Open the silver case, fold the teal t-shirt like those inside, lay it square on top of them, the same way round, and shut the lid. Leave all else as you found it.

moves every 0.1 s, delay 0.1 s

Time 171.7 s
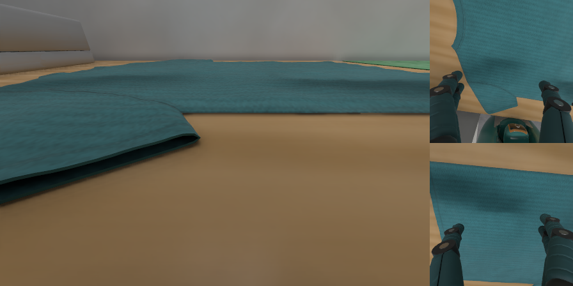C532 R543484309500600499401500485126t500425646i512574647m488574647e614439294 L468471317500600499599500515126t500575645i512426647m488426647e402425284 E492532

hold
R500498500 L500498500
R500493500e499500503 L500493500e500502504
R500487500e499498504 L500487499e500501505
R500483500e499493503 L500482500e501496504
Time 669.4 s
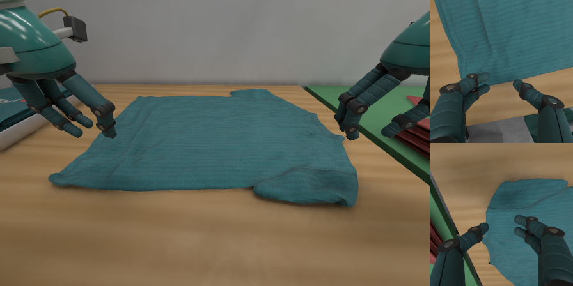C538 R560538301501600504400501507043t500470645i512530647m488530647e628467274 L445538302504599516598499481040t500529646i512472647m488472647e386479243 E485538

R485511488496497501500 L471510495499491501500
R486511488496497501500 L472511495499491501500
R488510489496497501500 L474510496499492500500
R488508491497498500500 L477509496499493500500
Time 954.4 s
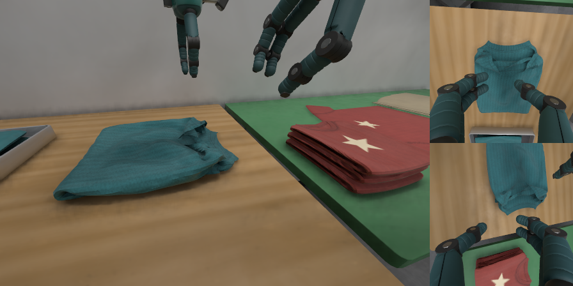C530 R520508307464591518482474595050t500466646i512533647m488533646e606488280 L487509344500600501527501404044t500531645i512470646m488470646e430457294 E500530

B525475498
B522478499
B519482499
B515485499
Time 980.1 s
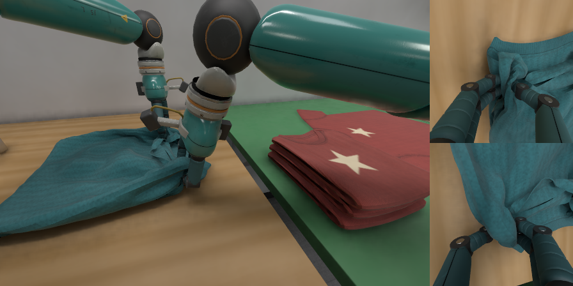C530 R485554308469594513478479595004t500490643i512512645m488511645e575510285 L463550348503599489527489404002t500520644i512501644m488501645e421479292 E500530

R500502502501501500500t500496502m500502501
hold
hold
R500503501
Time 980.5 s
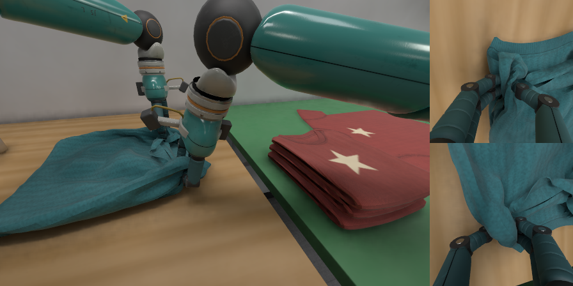C530 R485554309469594514479478595007t500489644i512513646m488513646e575510285 L463550348503599489527489404002t500520644i512501644m488501645e421479292 E500530

Ri500501501m500501501
hold
hold
hold
Rt500497502
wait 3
R500503501501500500500t500503499i500496498m500496498
R500503501502500500500t500513495i500488495m500488495
R500502501503501500500t500522488i500480491m500480491
R500501501504501501500t500523486i500478490m500480490
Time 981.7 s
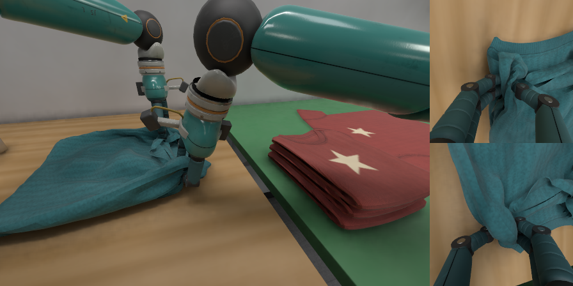C530 R485554309469594517479476595000t500493642i512510645m488508644e575510285 L463550348503599489527489404002t500520644i512501644m488501645e421479292 E500530

R500501501504501501500t500522487i500479490m500481491
Ri500478490m500486493
R500502500502500500500
Rt500522487
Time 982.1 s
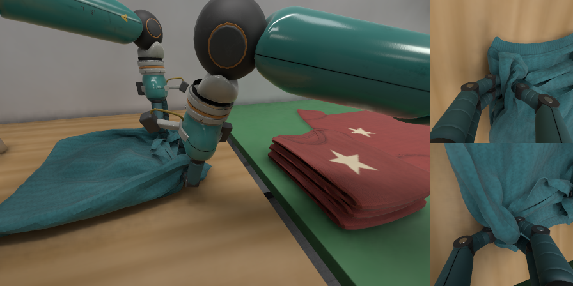C530 R485554309468592521480472594000t500495642i512510645m488502642e576510284 L463550348503599489527489404002t500520644i512501644m488501645e421479292 E500530

Ri500478489
hold
Rt500522486i500477489m500487493
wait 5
R500498501
R500495501 L500499500
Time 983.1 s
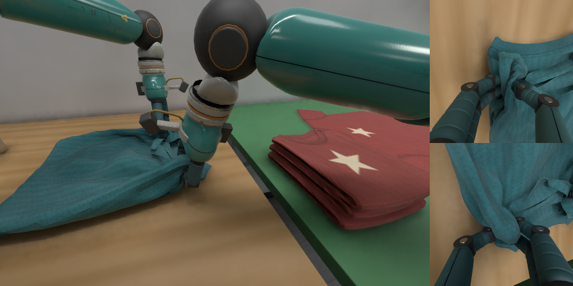C530 R485554309468592521480471594000t500495642i512510646m488501642e576510284 L463550348503599489527489404002t500520644i512501644m488501645e421479292 E500530

R499492501 L500498500
R499489500m500491495 L500497500
R499487499 L500496500
R500487498 L500494500
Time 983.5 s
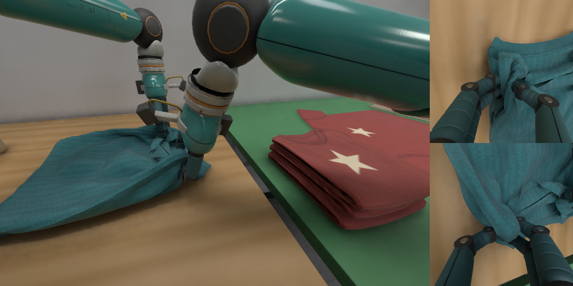C530 R485549309468592521480471594000t500496642i512510646m488497640e576509285 L463548348503599489527489404002t500520644i512501644m488501645e420478292 E500530

R500487497 L499493501
R500487497 L499491501
R500487496 L499490501
R499488495 L499489501
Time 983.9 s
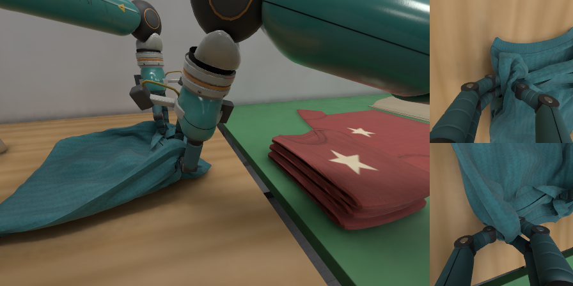C530 R485544308468592521480471594000t500496642i512510646m488497640e576506286 L463545348503599489527489404002t500520644i512501644m488501645e420477292 E500530

R500489494 L498488501
R499489494 L498488501
R499491495 L499490501
R499493496 L500491501
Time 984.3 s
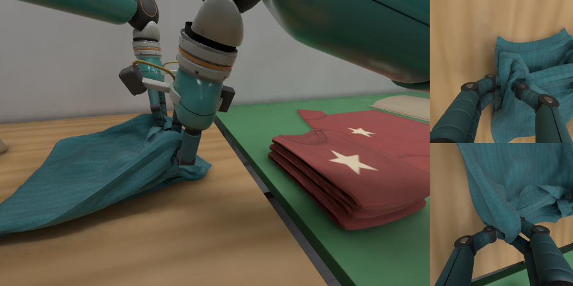C530 R484539305468592522480471594000t500496642i512511646m488497640e575505287 L462540348503599489527489404002t500520644i512501644m488501645e419474292 E500530

R500496497i500476488
L500498500
hold
hold
hold
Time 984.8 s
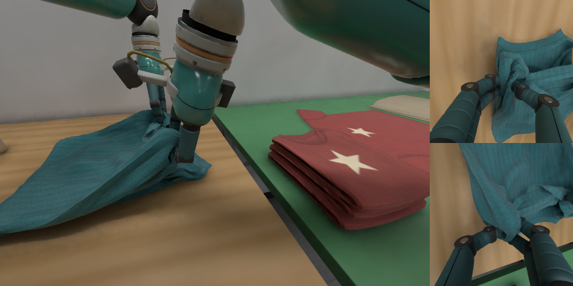C530 R484538305468592521480471594000t500496642i512511646m488497640e575504288 L462538348503599489527489404002t500520644i512501644m488501645e419473292 E500530

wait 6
R499500502 L499501502501500500500
R499500504499500500500 L499501504502500501500
R498500506 L498502506503500501500
R498501507499500500500 L498502507503500501500
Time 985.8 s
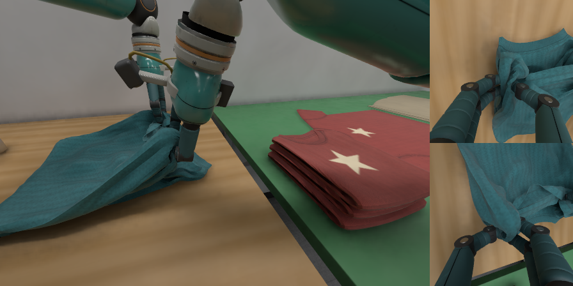C530 R484538306468593521480472594000t500496642i512511646m488497640e574504288 L462539350502600492527492404002t500520644i512501644m488501645e419473292 E500530

R498502508498500500500 L498503507503500501500
R499502508 L498504507504500501500
R499503508498499500500 L498505507505500501500
R498503508498499499500 L497506507505500501500
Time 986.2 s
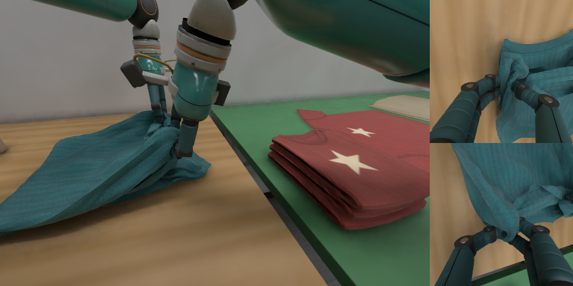C530 R483539310468593518480474595000t500496642i512511646m488497640e573504288 L461540353501600498528497404002t500520644i512501644m488501646e419474292 E500530

R498504507498500499500 L498506507504500501500
R499504507498500500500 L498506507504499501500
R499505507498499500500 L498507506504500501500
R499505506 L498508506503500501500
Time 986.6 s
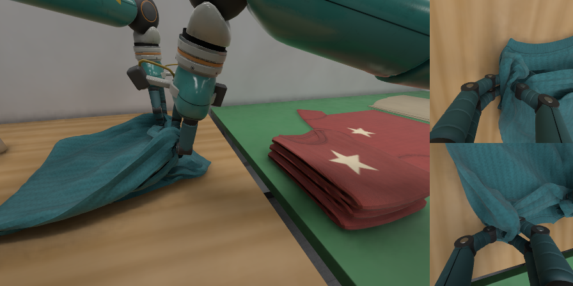C530 R482541313469594515479478595000t500496642i512511646m488497640e572504289 L460544356499600504528504404002t500520644i512501644m488501646e419475292 E500530

R498507505498500499500 L498508505503500501500
R499508505498500499500 L499508505503500501500
R499507505 L499508505503500501500
R500507504499499500500 L499508504503500501500
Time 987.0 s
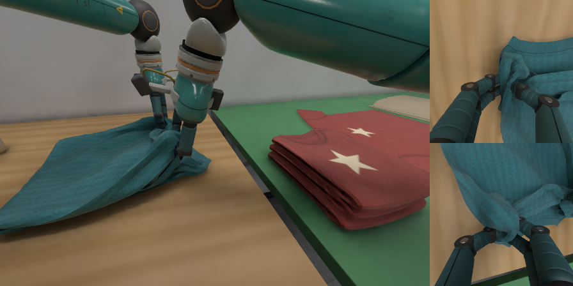C530 R482544315470594513478480596000t500496642i512511646m488497640e570504289 L460547358498600507528508404002t500520644i512501644m488501646e420477292 E500530

R500507503498499500500 L499507504503500501500
R500506502 L498506503
R499503501 L499504502
hold
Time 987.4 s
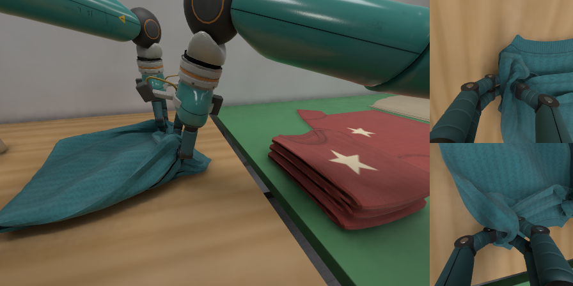C530 R482546316470595511478481596000t500496642i512511646m488497640e570505288 L459549359497599510528510404002t500520644i512501644m488501646e420478292 E500530

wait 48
Rt500520487i500477489m500492496
R501500499499500499500t500509494i500487494m500503501
R501500498t500485502i500509500m500521505
R501499498t500468504i500524501m500537506
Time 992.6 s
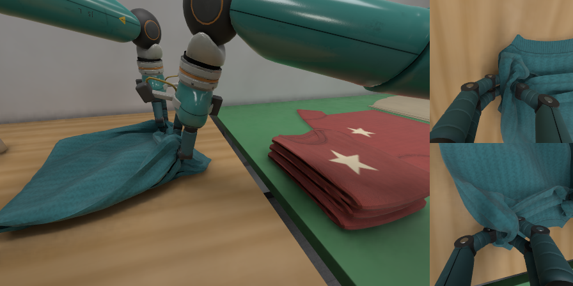C530 R482546316470595511478482596000t500495642i512512646m488501641e569505288 L459549359497599510528510404002t500520644i512501644m488501646e420478292 E500530

R501500498499499500500t500467504i500527500m500536505
R501500498t500476502i500522500m500524502
Rt500490500i500509499
R500499499t500497500i500502500m500504500
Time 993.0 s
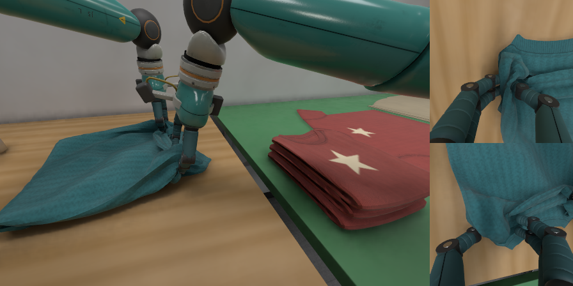C530 R482546315470595510477483596058t500462646i512538646m488536647e570505288 L459549359497599510528510404002t500520644i512501644m488500646e420478292 E500530

R501499499499500499500i500499500
R501500498
R500500498
R501500498
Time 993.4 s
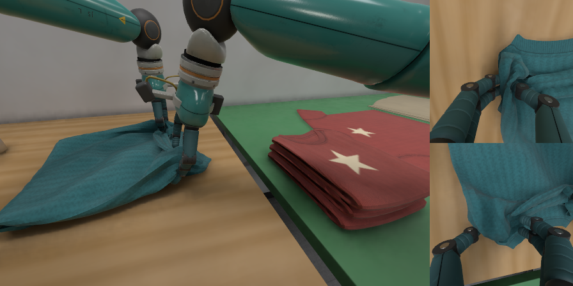C530 R482546314471595509477484596059t500461646i512538646m488537647e570505288 L459549359497599510528510404002t500520644i512501644m488500646e420478292 E500530

R501499499499499500500
R501500499
R500500499
R501500498499500500500
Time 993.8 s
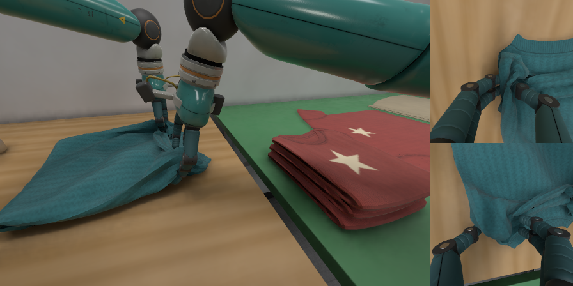C530 R483546314471595508476485596059t500461646i512538646m488537647e570505288 L459549359497599510528510404002t500520644i512501644m488500646e420478292 E500530

R501500498
R501500498
hold
R501500499499500499500
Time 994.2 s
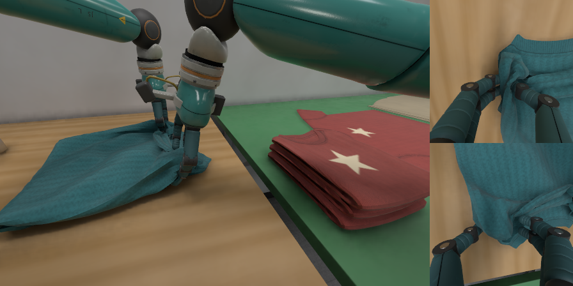C530 R483546313471595507476486596059t500461646i512538646m488537647e570505288 L459549359497599510528510404002t500520644i512501644m488500646e420478292 E500530

hold
hold
hold
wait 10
R499502500
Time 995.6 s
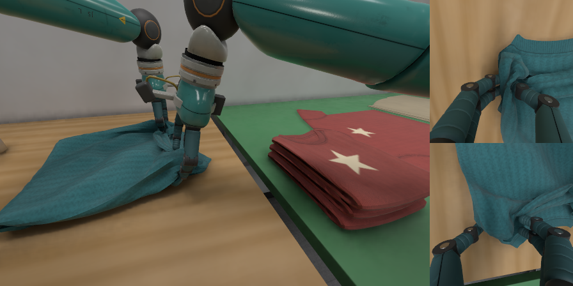C530 R483546313472596506476487596059t500461646i512538646m488537647e570505288 L459549359497599510528510404002t500520644i512501644m488500646e420478292 E500530

R499504500
R499506500
R500507500
R500508500
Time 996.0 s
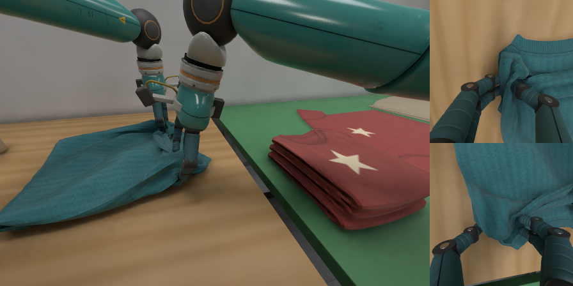C530 R483548313472596506476487596059t500461646i512538646m488537647e570506288 L459549359497599510528510404002t500520644i512501644m488500646e420478292 E500530

R499508501500500501500
R499507501
R500506500
R500503500
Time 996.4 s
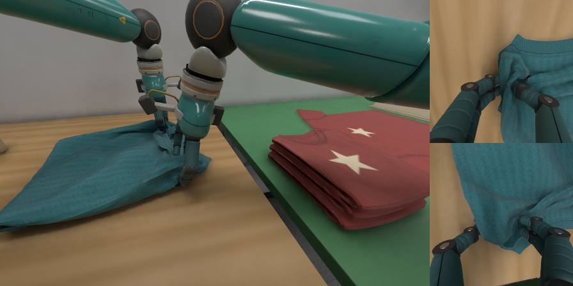C530 R483551313471596506476487596059t500461646i512538646m488537647e570507287 L459549359497599510528510404002t500520644i512501644m488500646e420478292 E500530

hold
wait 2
R500501500
hold
R500502500
